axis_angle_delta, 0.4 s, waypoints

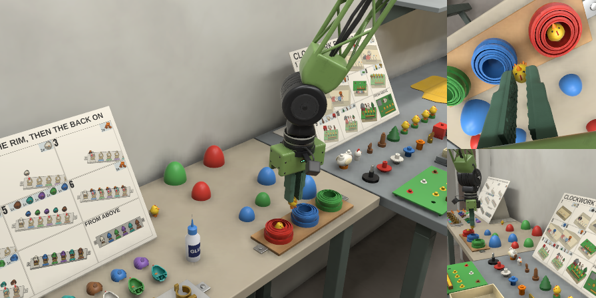R 694 101 72, 1 0 -100, 74 67 0, 12. Base. Camera 636 1064 699, 19 -86 -47, -97 -22 1

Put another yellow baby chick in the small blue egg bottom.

position: -2.5 -2.6 0.0; rotation: 0.01 -0.01 1.00 10.5; gripper: 1.0
base: 0.1 0.1 0.0
